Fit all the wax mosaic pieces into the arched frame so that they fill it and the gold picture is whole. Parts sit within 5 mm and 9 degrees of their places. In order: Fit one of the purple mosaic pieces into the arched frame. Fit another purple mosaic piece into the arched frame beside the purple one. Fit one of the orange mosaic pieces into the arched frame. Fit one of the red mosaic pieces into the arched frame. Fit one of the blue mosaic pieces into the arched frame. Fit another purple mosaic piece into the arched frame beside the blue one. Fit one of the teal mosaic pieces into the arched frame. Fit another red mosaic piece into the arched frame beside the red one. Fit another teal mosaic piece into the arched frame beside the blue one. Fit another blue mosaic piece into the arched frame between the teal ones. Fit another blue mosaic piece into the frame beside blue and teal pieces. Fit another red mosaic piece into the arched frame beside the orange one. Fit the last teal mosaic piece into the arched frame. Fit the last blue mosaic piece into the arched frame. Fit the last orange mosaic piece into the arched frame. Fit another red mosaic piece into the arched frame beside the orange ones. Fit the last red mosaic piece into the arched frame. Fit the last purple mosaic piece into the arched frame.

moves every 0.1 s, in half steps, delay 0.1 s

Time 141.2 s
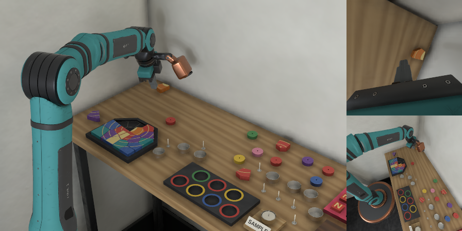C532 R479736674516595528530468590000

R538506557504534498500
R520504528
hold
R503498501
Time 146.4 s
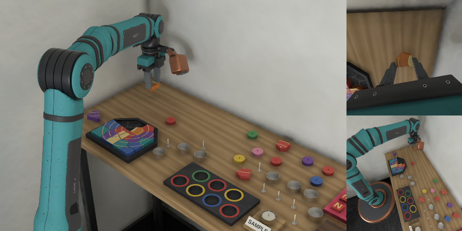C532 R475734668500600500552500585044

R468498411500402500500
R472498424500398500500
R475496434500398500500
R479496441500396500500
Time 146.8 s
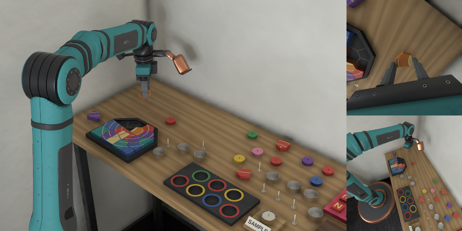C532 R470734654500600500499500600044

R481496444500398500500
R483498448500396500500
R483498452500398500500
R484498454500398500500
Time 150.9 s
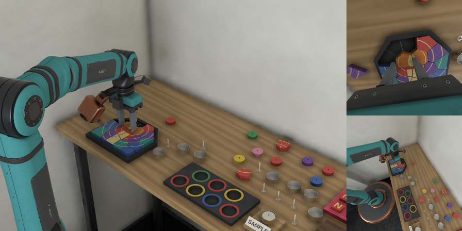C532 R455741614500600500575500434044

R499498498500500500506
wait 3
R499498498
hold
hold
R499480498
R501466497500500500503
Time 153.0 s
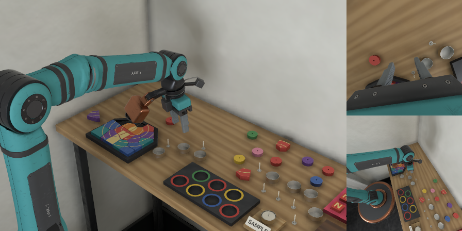C532 R503737604512599507547501412053

R665496461501536490500
R667498460501536490500
R667498460501538490500
R665498461500538491500
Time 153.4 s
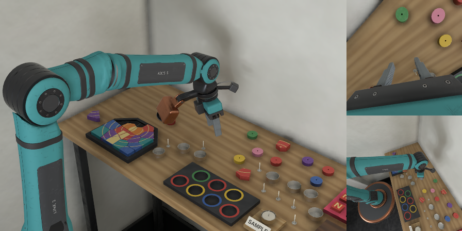C532 R530737598518598506528501404053

R665498461501536493500
R663498462499536494500
R657498463500534496500
R641498467500532496500
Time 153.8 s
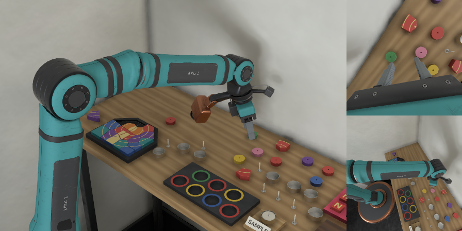C532 R558737591523597502507500400053

R607502474499524498500
R572506482499516498500
R535504490
R514502497
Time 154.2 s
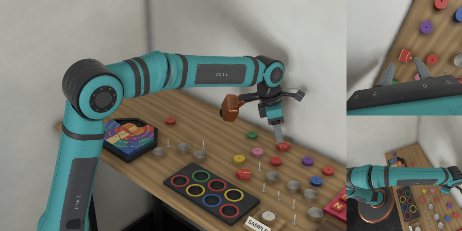C532 R578737587523597498492500400053

hold
hold
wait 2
R496496502
R495496503
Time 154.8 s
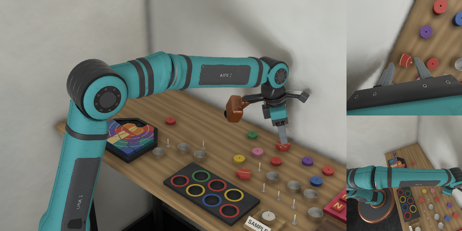C532 R580738586524597498491500400053

hold
hold
hold
hold
R497516499
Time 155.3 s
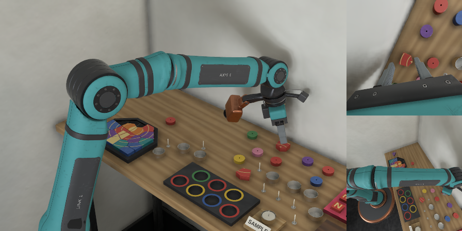C532 R580738587524597498491500400053

R496532497
R496540497
R496530497
R497514499
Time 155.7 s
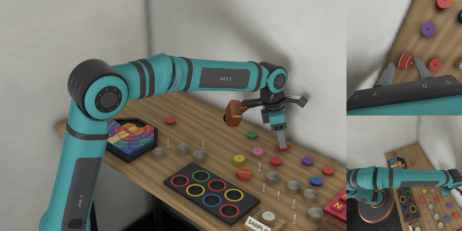C532 R579743586524597498490500400053

hold
hold
R497498499500500500479
hold
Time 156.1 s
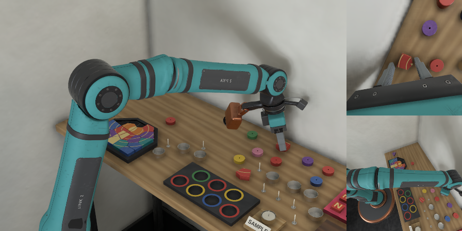C532 R579744586524597498491500400053

hold
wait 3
R498476501
R496456500
R486436503
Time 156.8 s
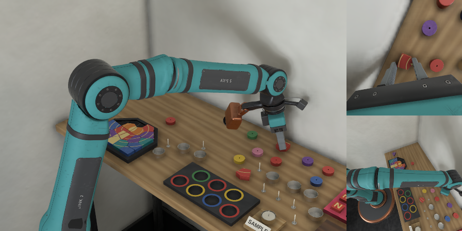C532 R579744586524597498491500400042

R470432507
R439450517500502500500
R406470528
R377488537500504500500
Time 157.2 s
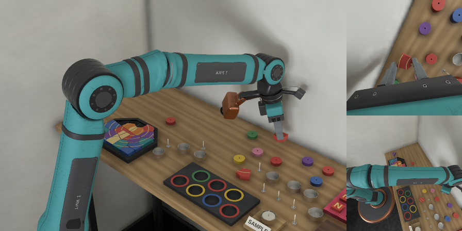C532 R576734587524597498490500400042

R359496542
R351498544500504500500
R348498543
R348498546
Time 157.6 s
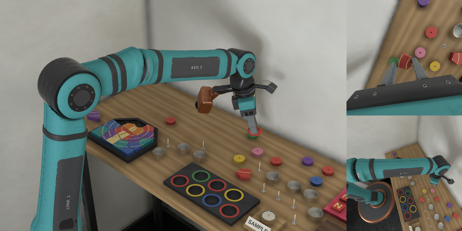C532 R554733594524597497488500401042

R348498543501502502500
R348498546
R348498543501504502500
R348498546
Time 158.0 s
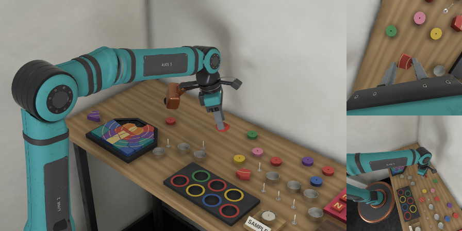C532 R529733601524597496487500401042

R348498543
R349498545501502502500
R349498545
R349498545501504502500
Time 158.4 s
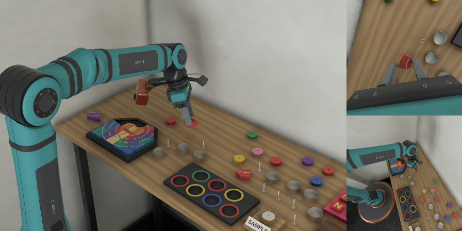C532 R505733609525597496485500401042

R349498545
R356498541
R370500536501502502500
R402512528
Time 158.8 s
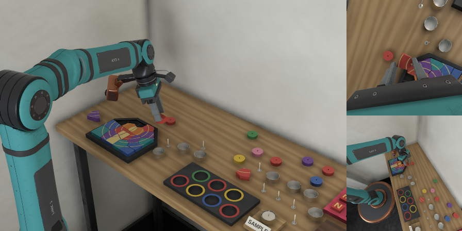C532 R480733616525597496483500401042

R434524520
R467526511
R486516503
hold
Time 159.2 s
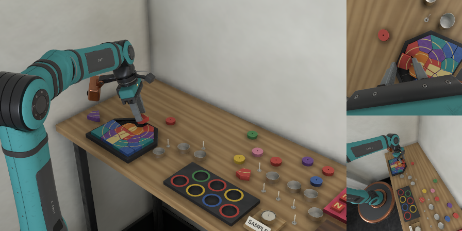C532 R466736620524597496483500401042

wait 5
R501498497
hold
hold
R503498496
R503502496
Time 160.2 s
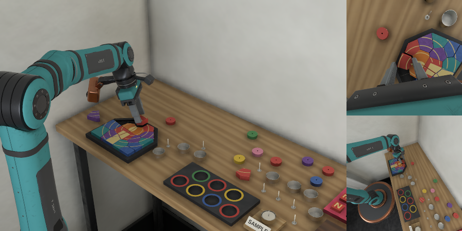C532 R466737620524597496483500401042

R503508496
R500514496
R499512494
R498508492
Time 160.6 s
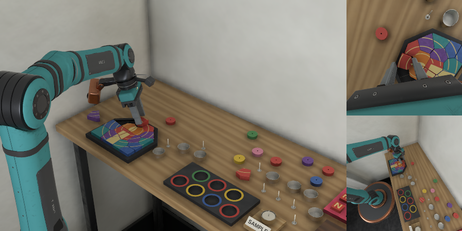C532 R466739620524597496483500401042

R498502492
R499502494
R500504496
R499506498
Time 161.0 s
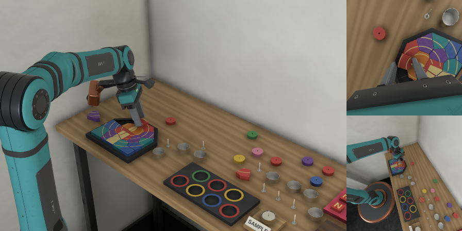C532 R466740619524597496483500401042

R499504498
R499502498500500500510
R499500498500500500506
hold
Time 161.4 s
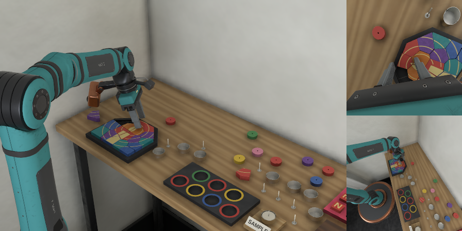C532 R466741619524597496483500401052

hold
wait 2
R501480497
R503464496500500500504
R512464496502504499500
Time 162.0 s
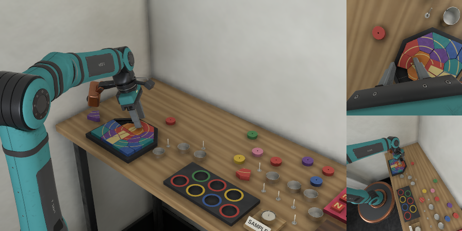C532 R466740619524597496483500401048

R527478492500508500500
R562492485500514500500
R598498474501522502500
R627498461501530502500
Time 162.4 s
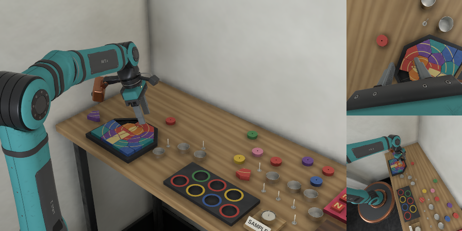C532 R472737618523597495478500402052

R642500448501534502500
R646498437502538504500
R645498428502538504500
R641498417503540505500
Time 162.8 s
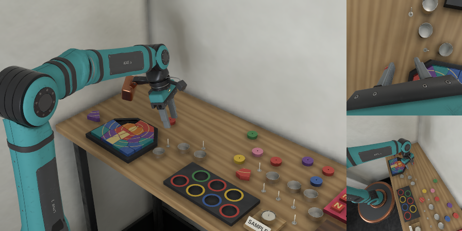C532 R495737610520598491460500409052

R637496408503540505500
R628498396506540506500
R620498390507540508500
R611498381508540507500
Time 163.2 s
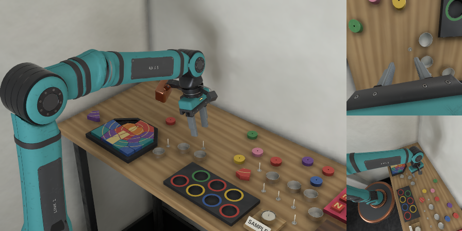C532 R517737595513599490440500420052

R604498373509540509500
R593498365509538509500
R584500361512538509500
R572500363511536508500
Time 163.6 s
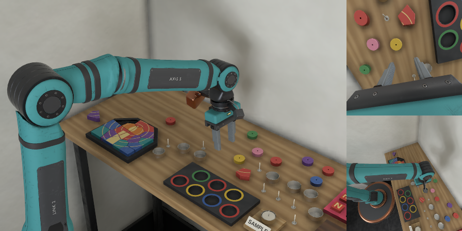C532 R535737575506600493424500436052

R560500372511532508500
R541500400507524505500
R525502432506516503500
R510502465
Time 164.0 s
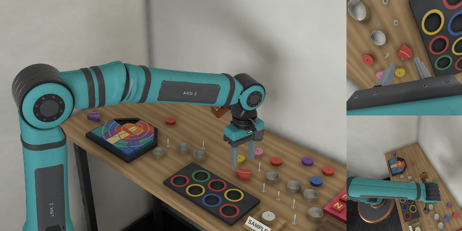C532 R545737555500600499413500450052

hold
hold
hold
hold
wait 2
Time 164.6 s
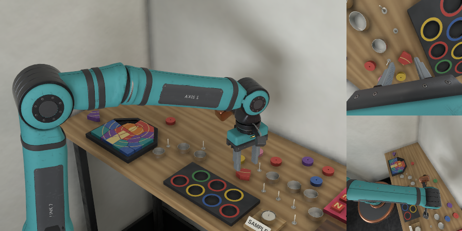C532 R546738552500600500412500452052

R496498502
hold
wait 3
R496516500
R496534500
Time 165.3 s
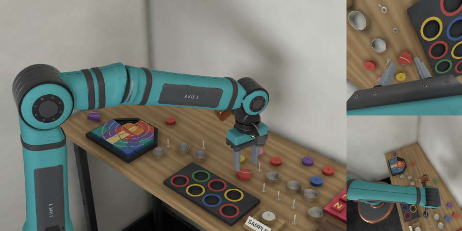C532 R546738552500600500412500452052

R496540500
R497530499
R497516499
hold
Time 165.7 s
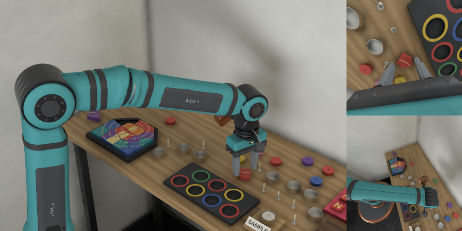C532 R545744552500600500412500452052

hold
hold
R498496501500498500478
hold
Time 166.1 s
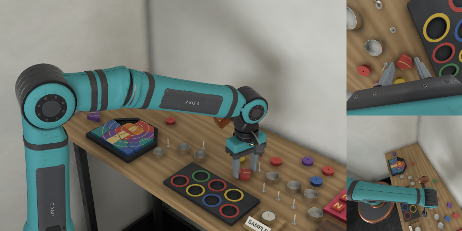C532 R545745552500600500412500452052

hold
hold
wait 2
R497476499
R496456500500502500500
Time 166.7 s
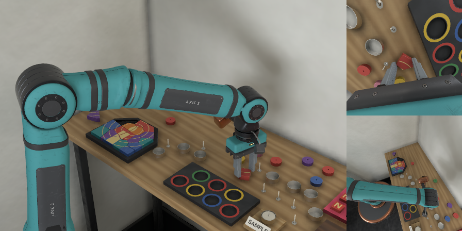C532 R545745552500600500413500451041

R488438504500508500500
R476438511500518500500
R450450525500540500500
R421462538500560500500
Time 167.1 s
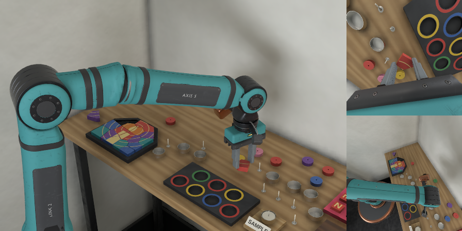C532 R543736553500600500410500456041

R395470550500580500500
R380474556500590500500
R375480559502596499500
R372490558502598499500
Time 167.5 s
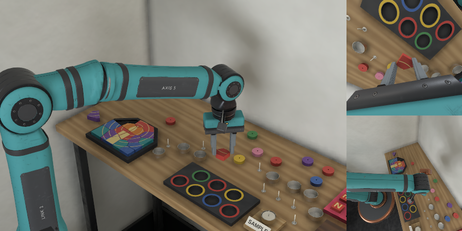C532 R527731561500600500400500500041

R372496558502598499500
R373498560501598502500
R374498561501598502500
R378498564501598502500
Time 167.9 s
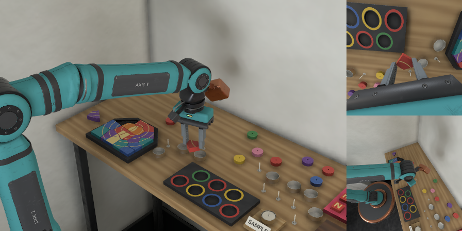C532 R506730571500600500415500553041

R380500567500598500500
R384502572502598499500
R390510578503600501500
R395516584503600501500
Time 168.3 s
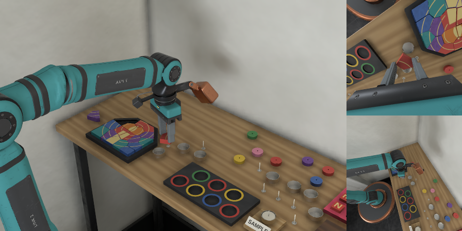C532 R486731582501600500457501590041

R402518592501600502500
R407516601501598502500
R418514613501598502500
R427514621501598502500
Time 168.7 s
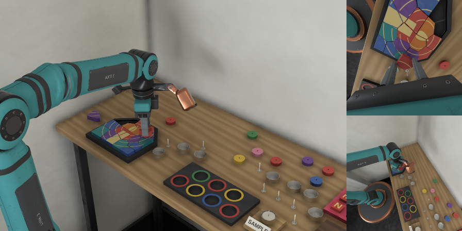C532 R470734598501600500513500599041

R441512625501592502500
R452512621501584502500
R469508599501562502500
R483508569501542502500
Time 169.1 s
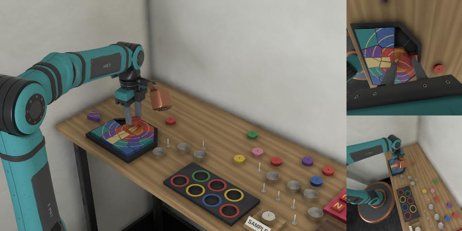C532 R460736618501600500561500579041

R492506536501522502500
hold
hold
hold
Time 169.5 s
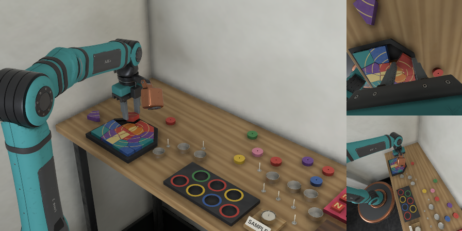C532 R458737625500600500571500570041

hold
hold
R503498496
hold
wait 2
